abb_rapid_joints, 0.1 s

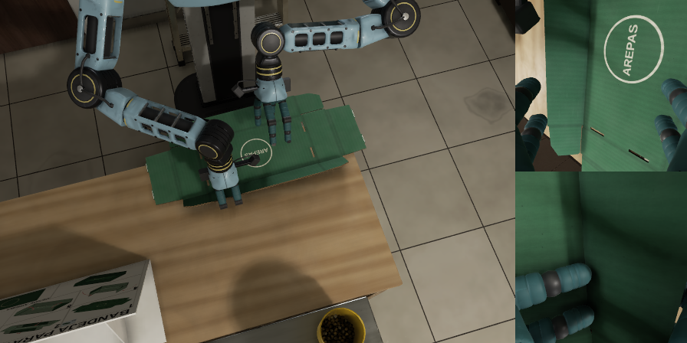R joints 43 30 -60 95 -140 86 -128, 508 -120 -5, 24 1 -97, 97 1 24, 13, tips 19 -14 106, 19 15 108, -19 15 108, -19 -14 105. L joints 53 31 -87 130 -164 93 -85, 402 24 79, 62 -11 -78, -78 -9 -61, 102, tips 19 59 131, 19 -59 131, -19 -59 131, -19 59 131. Torso joints 689. Base. Camera 901 -149 1165, -34 9 -93, 27 96 0
T_ROB_R: MoveAbsJ [42.7,29.7,-59.9,95.0,-140.4,85.6,-128.0], vmax, fine, tool0;
T_ROB_R: g_MoveTo 13.2;
T_ROB_R: Set_thumb [18.6,-14.2,106.3];
T_ROB_R: Set_index [18.6,15.2,108.1];
T_ROB_R: Set_middle [-18.6,14.7,108.3];
T_ROB_R: Set_ring [-18.6,-13.5,105.2];
T_ROB_L: MoveAbsJ [53.0,30.8,-87.1,129.7,-164.2,93.1,-84.5], vmax, fine, tool0;
T_ROB_L: g_MoveTo 101.7;
T_ROB_L: Set_thumb [18.6,58.9,131.4];
T_ROB_L: Set_index [18.6,-59.0,131.1];
T_ROB_L: Set_middle [-18.6,-59.0,131.2];
T_ROB_L: Set_ring [-18.6,59.2,131.1];
Set_torso [689.3];
Set_base [0.0,0.0,0.0];

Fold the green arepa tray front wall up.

T_ROB_R: MoveAbsJ [40.7,31.7,-61.6,99.0,-146.2,82.5,-124.7], vmax, fine, tool0;
T_ROB_R: g_MoveTo 0.0;
T_ROB_R: Set_thumb [18.6,-6.2,101.3];
T_ROB_R: Set_index [18.6,-1.8,94.1];
T_ROB_R: Set_middle [-18.6,-2.3,94.3];
T_ROB_R: Set_ring [-18.6,1.5,94.2];
T_ROB_L: MoveAbsJ [53.0,30.8,-86.9,129.7,-163.9,93.0,-84.6], vmax, fine, tool0;
T_ROB_L: g_MoveTo 101.6;
T_ROB_L: Set_index [18.6,-59.2,131.1];
T_ROB_L: Set_middle [-18.6,-59.2,131.2];
T_ROB_L: Set_ring [-18.6,58.8,130.8];
Set_base [-0.3,0.1,0.0];
